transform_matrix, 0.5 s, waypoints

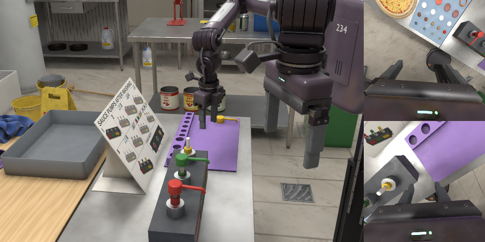R 340 -324 1004, 0 0 -100, -84 -55 0, 53. L 456 343 1297, 0 0 -100, 0 -100 0, 110. Base. Camera 774 817 1601, -26 -86 -44, -96 29 -2
right matrix: 0.548 -0.837 0.000 0.340 -0.837 -0.548 0.003 -0.324 -0.002 -0.002 -1.000 1.004; gripper: 0.053
left matrix: 1.000 0.000 -0.002 0.456 0.000 -1.000 -0.001 0.343 -0.002 0.001 -1.000 1.297; gripper: 0.110
base: 0.000 0.000 0.000

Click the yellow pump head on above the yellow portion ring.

right matrix: 0.547 -0.837 -0.001 0.233 -0.837 -0.547 -0.001 -0.477 0.001 0.002 -1.000 0.941
left matrix: 1.000 0.000 -0.003 0.456 0.000 -1.000 -0.001 0.343 -0.003 0.001 -1.000 1.297
